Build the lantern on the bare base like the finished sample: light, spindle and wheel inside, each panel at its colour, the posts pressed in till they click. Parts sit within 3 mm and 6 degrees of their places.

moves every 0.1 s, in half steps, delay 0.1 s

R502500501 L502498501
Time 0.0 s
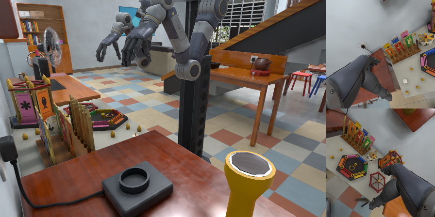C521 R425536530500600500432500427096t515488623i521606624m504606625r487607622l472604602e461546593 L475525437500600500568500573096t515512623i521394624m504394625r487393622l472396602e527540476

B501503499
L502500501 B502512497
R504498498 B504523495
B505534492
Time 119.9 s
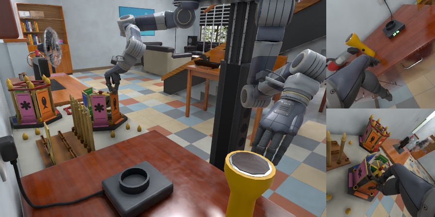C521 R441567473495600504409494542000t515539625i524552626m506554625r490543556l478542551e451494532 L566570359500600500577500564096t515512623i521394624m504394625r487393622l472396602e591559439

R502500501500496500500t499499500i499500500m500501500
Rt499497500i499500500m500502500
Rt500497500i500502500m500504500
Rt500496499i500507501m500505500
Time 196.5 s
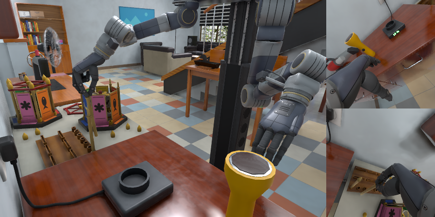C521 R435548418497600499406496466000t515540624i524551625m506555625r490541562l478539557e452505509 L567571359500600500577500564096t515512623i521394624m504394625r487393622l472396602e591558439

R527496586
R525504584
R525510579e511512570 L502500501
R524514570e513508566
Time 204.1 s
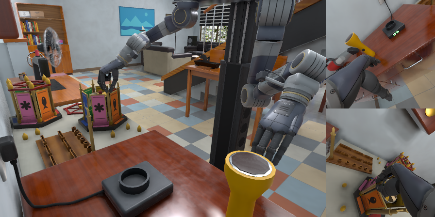C521 R438561463489599496407488466009t515535625i524559626m506559625r490540565l478539558e467514554 L566570360500600500577500564096t515512623i521394624m504394625r487393622l472396602e591558439

Ri499502500m500505501
Rm500501500
R502492501i500499500m500499500l501500501
R502480501m500498500
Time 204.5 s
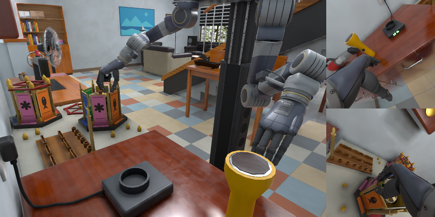C521 R438561463489599496407488466017t515531625i523563626m506564625r490540566l478539559e467514554 L566570359500600500577500564096t515512623i521394624m504394625r487393622l472396602e591558439

R503468500
R503458497
R503454481t500498500i500502500m500502500e475478477
R502454460501500498500m500502500e462476449
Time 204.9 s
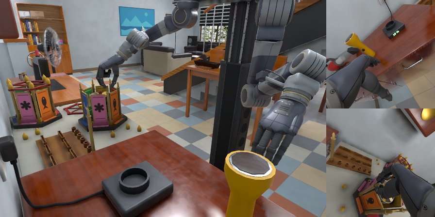C521 R438555463489599496407488466016t515531625i524562626m506563625r490540566l479539560e466512554 L567570359500600500577500564096t515512623i521394624m504394625r487393622l472396602e591558439

R500462435e455482423
R500474411503502497500e455488399
R502486399e461490388
R503498395501500496500e474492389
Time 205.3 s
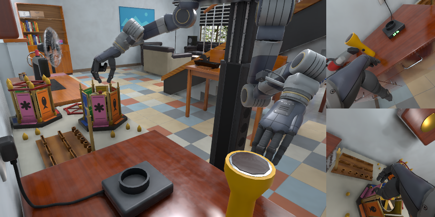C521 R438546446491600498406491466020t515529625i524564626m506564625r490540566l479539560e455507531 L566570359500600500577500564096t515512623i521394624m504394625r487393622l472396602e591558439

R501506396e485494393
R503510398500500497500e494492395
R504514399500500497500
R503516400500500497500
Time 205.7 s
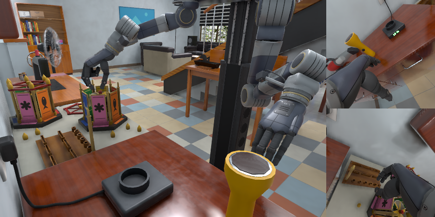C521 R438548426494600499406494466020t515529625i524564626m506564625r490540566l479539560e453506513 L566570359500600500577500564096t515512623i521394624m504394625r487393622l472396602e591558439

R502518410500500497500
R501514425
R501512446500500500500
R502508467e510492467
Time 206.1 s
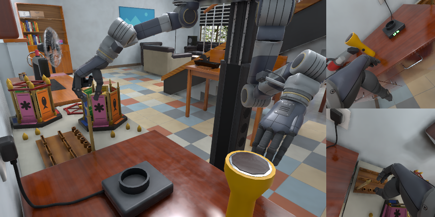C521 R438552404497600500406497467020t515529625i524564626m506564625r490540566l479539560e457505491 L567571359500600500577500564096t515512623i521394624m504394625r487393622l472396602e591558439

R502504486
hold
R500500503
hold
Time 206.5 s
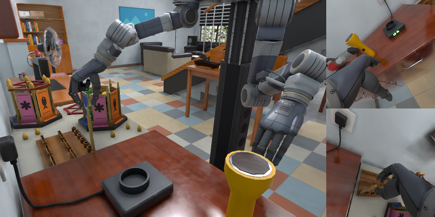C521 R439553400497600500406497467020t515529625i524564626m506564625r490540566l479539560e457504489 L567571359500600500577500564096t515512623i521394624m504394625r487393622l472396602e591558439

hold
hold
R502512504
R502524504t500506500i500495500m500495500
R499530504i500494500
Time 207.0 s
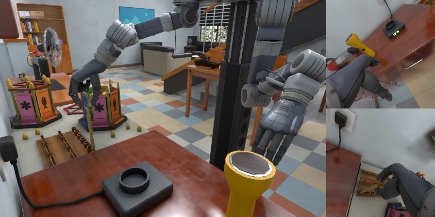C521 R439555401497600500406497467020t515529625i524564626m506564625r490540566l479539560e458506489 L567571359500600500577500564096t515512623i521394624m504394625r487393622l472396602e591558439

R500530503t500506500i500494500m500495500
R502526504t500506500i500494500m500494500
R502516501t500505500i500494500m500495500
Rt500505500i500493500m500494500
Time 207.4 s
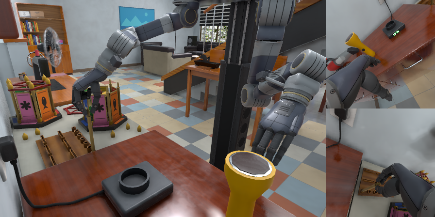C521 R439561401497600500406497467005t515537625i524556626m506557626r490540566l479539560e459509489 L567571359500600500577500564096t515512623i521394624m504394625r487393622l472396602e591558439

Rt500506499m500494499
Rt500504499i499497499m500498499r500500499l500500499
Rt500504498i499499498r500500498l500500498
Rr500500497l500500497
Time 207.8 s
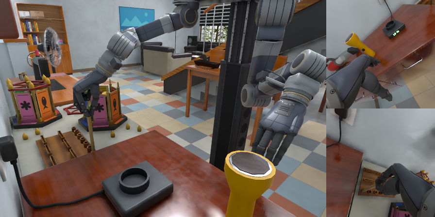C521 R439562401497600499406497467000t515539625i524552626m506554626r490540566l479539559e459509489 L567571359500600500577500564096t515512623i521394624m504394625r487393622l472396602e591558439

Ri500500499
R502498504r500501498
R502490504
R500480503
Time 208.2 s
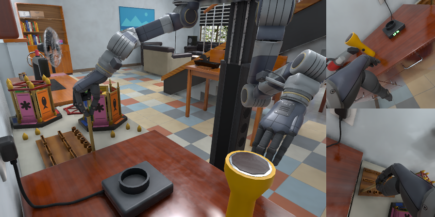C521 R439562401497600499406497467000t515540624i524553626m506555625r490540563l479539557e459509489 L567571359500600500577500564096t515512623i521394624m504394625r487393622l472396602e591558439

R502470501
R500466503e493480499
R495464512
R489468522
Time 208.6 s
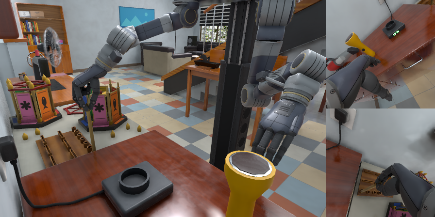C521 R438555401496600499406496467000t515540624i524553626m506555625r490541562l479539557e457505490 L567571359500600500577500564096t515512623i521394624m504394625r487393622l472396602e591558439

R478468542
R470472561
R462482576e481496575
R457492584e486502585
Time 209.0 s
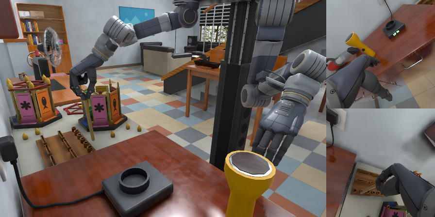C521 R434549409496600499406496467000t515540624i524553626m506555625r490541562l479539557e454505498 L567571359500600500577500564096t515512623i521394624m504394625r487393622l472396602e591558439

R456500586500498500500e493508586
R456508583e500512584
R458514580e504508576
R462514573
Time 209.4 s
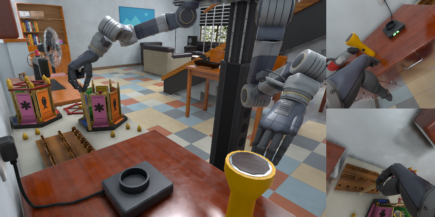C521 R422550430496600499406496466000t515540624i524553626m506555625r490541562l479539557e453506521 L567570359500600500577500564096t515512623i521394624m504394625r487393622l472396602e591558439

R467512561
R470510551
R476506540500500500500
R483504530
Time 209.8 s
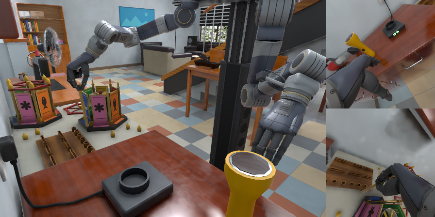C521 R416552442497600499406496466000t515540624i524553626m506555625r490541562l479539557e455508530 L567570360500600500577500564096t515512623i521394624m504394625r487393622l472396602e591558439

R489502522e504500517
R491502516e502496513
R495500509e500496506
R499500504
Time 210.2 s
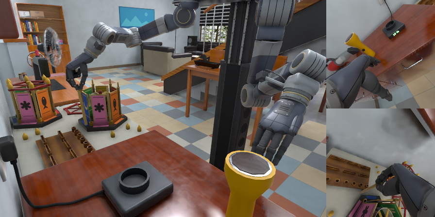C521 R412553447497600499406496466000t515540624i524553626m506555625r490541562l479539557e456508535 L566570359500600500577500564096t515512623i521394624m504394625r487393622l472396602e591558439

hold
hold
hold
hold
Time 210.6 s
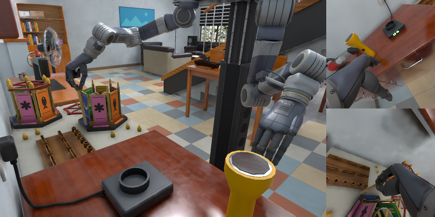C521 R412554448497600499406496466000t515540624i524553626m506555625r490541562l479539557e456508535 L566570359500600500577500564096t515512623i521394624m504394625r487393622l472396602e591558439

hold
hold
hold
R503498500
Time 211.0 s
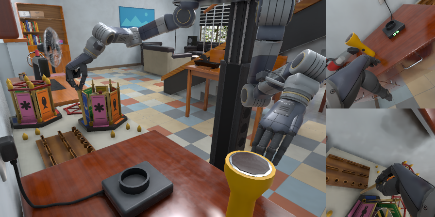C521 R412554448497600499406496466000t515540624i524553626m506555625r490541562l479539557e456508535 L566570359500600500577500564096t515512623i521394624m504394625r487393622l472396602e591558439

hold
hold
hold
R505500507
R508500515499500502500
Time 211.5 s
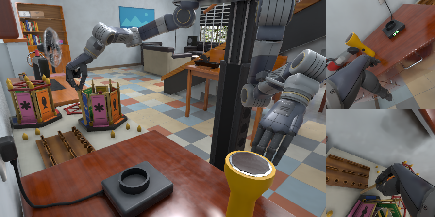C521 R412554448497600499406496466000t515540624i524553626m506555625r490541562l479539557e456508535 L566570359500600500577500564096t515512623i521394624m504394625r487393622l472396602e591558439

R510500522499500504500
R512500529499500504500
R513500532499500504500
R513502532499500504500
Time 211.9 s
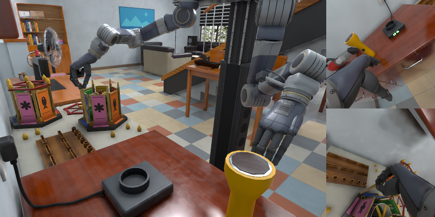C521 R414554454493600498406493466000t515540624i524553626m506555625r490541562l479539557e459510541 L567570360500600500577500564096t515512623i521394624m504394625r487393622l472396602e591558439

R512504526500500503500
R512502520500500503500e507498519
R508502515
R504500511502500501500
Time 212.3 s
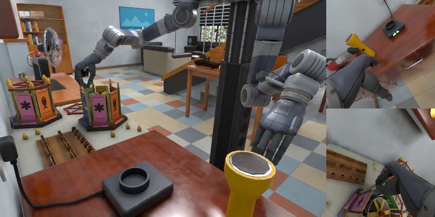C521 R416555458491600498406491466000t515540624i524553626m506555625r490541562l479539557e461511546 L566571359500600500577500564096t515512623i521394624m504394625r487393622l472396602e591558439

R505500507
hold
R502504501
R502508501
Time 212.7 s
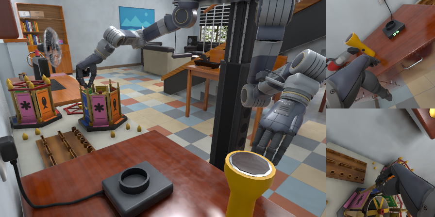C521 R416555459491600498406491466000t515540624i524553626m506555625r490541562l479539557e462511547 L566570359500600500577500564096t515512623i521394624m504394625r487393622l472396602e591558439

R502512501499500502500
R502512501
R503508500
hold
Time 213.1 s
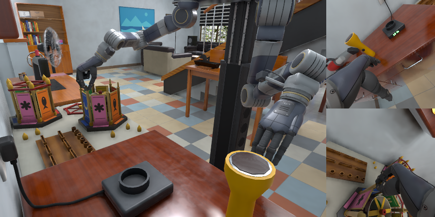C521 R416558459491600498407490466000t515540624i524553626m506555625r490541562l479539557e463513547 L566570359500600500577500564096t515512623i521394624m504394625r487393622l472396602e591558439

hold
R502498501
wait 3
R503500500
R503504500
R502508501
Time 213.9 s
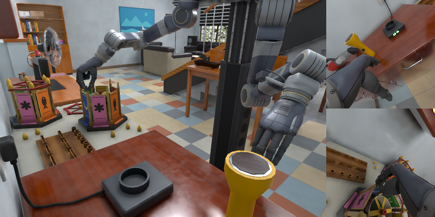C521 R416559459491600498407490466000t515540624i524553626m506555625r490541562l479539557e463513547 L566570359500600500577500564096t515512623i521394624m504394625r487393622l472396602e591558439

R502508501
R502508501
R502510501
R502512501
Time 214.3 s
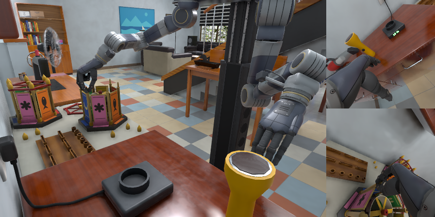C521 R416560459490599498407490466000t515540624i524553626m506554625r490541562l479539557e463514547 L567570359500600500577500564096t515512623i521394624m504394625r487393622l472396602e591558439

R504514501
R504518501
R502520501
R502524501
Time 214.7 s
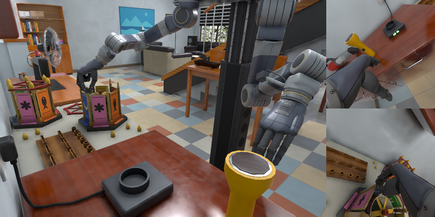C521 R416561459489599498407489466000t515539624i524553625m506553624r490541562l479539557e464515547 L567570360500600500577500564096t515512623i521394624m504394625r487393622l472396602e591558439

R503498500501500498500
hold
hold
hold
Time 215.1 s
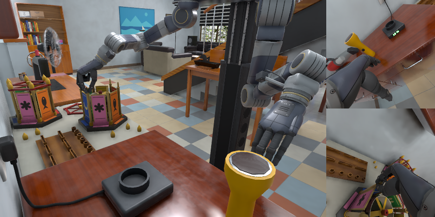C521 R416561459490599498407490466000t515539624i524553625m506553625r490541562l479539557e464515547 L566571359500600500577500564096t515512623i521394624m504394625r487393622l472396602e591558439

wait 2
Rt500502500m500501500
R504500501t500498500i500503500m500503500r500500501l500500501
Rt500494500i501509500m500507500r500500502l500500502
Rt500492500i501511501m500508501r500499503
